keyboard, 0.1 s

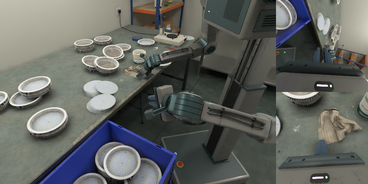R -3 645 1084, -54 76 37, 56 0 83, 0. L 51 409 503, -39 51 77, -20 -86 47, 12. Camera 1412, 0 59 81, 100 1 0

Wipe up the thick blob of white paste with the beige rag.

R> a2 s6
